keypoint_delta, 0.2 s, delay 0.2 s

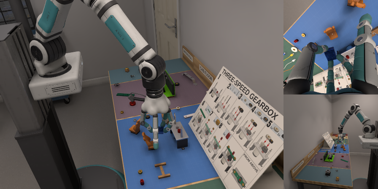R -1 587 719, 0 100 -1, 98 0 19, 36, tips 0 -25 147, 103 -34 137, 15 21 147, -16 22 147, -100 -33 139. Base. Camera 709, -6 52 85, 99 11 0

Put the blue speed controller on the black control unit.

R478487625522501484474501517t500505498i502499499m498497499r503495498l500500500 B500500500
